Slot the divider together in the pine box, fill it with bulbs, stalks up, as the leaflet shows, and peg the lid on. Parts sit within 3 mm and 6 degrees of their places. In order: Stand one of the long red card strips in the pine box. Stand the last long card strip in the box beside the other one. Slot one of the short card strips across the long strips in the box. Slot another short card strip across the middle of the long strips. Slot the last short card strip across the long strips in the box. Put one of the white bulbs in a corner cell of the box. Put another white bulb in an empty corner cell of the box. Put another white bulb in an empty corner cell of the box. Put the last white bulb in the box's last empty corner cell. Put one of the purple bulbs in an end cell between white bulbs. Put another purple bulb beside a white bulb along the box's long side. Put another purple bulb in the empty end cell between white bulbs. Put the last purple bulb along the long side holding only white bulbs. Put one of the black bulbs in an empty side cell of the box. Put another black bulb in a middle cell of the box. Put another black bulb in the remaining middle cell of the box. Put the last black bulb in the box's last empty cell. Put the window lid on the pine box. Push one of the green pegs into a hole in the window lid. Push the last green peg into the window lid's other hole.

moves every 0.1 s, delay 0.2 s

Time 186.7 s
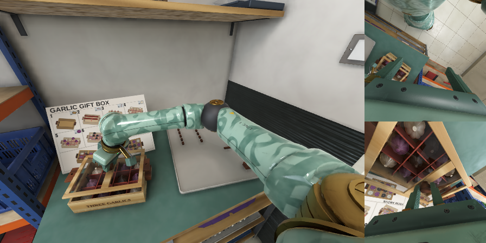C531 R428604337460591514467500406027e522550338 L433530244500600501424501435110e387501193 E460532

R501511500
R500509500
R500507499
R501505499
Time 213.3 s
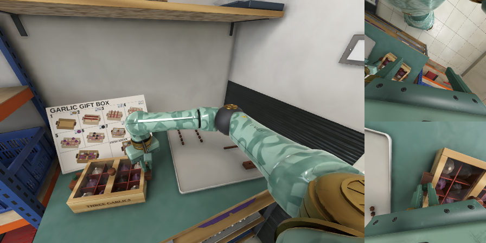C531 R461613344500600500423500436014e534554341 L433530244500600501424501435110e387501193 E460532

hold
hold
R501498500
R501491500
R501482499
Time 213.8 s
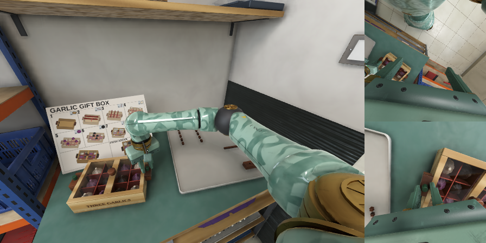C531 R461614343500600500423500436025e534554341 L433530244500600501424501435110e387501193 E460532

R502469497
R505459494500500500518
R514456487
R521460480499500500527
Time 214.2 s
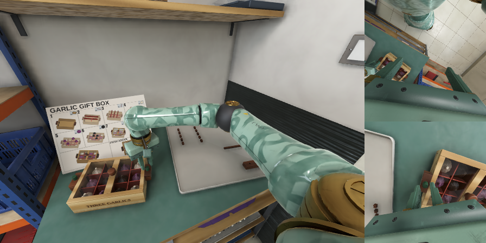C531 R462604343500600500423500436025e535547341 L433530244500600501424501435110e387501193 E460532

R521470481
R515481486
R507491493
R502497497500500499500
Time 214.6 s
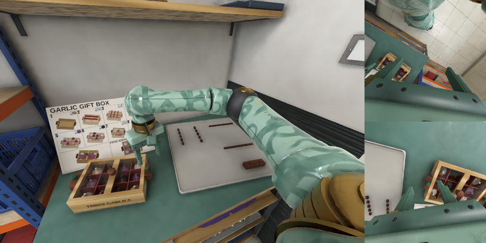C531 R469590336499600500423499436060e542539342 L433530244500600501424501435110e387501193 E460532

hold
R501500499
hold
hold
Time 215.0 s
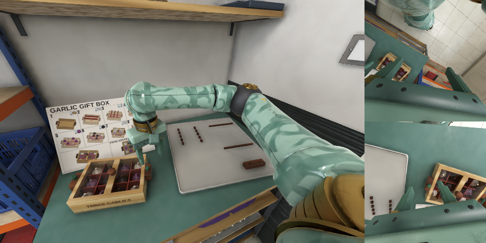C531 R470589335500600500423500436060e543538342 L433530244500600501424501435110e387501193 E460532

hold
hold
hold
hold
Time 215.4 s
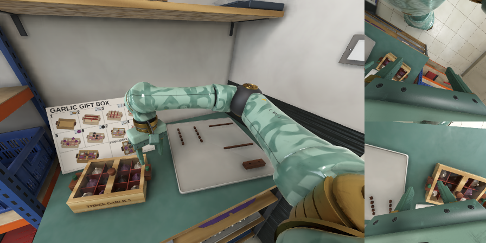C531 R470589335500600500423500436060e543538342 L433530244500600501424501435110e387501193 E460532

hold
hold
hold
hold
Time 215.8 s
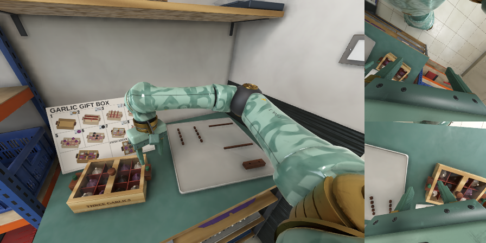C531 R470589335500600500423500436060e543538342 L433530244500600501424501435110e387501193 E460532

done
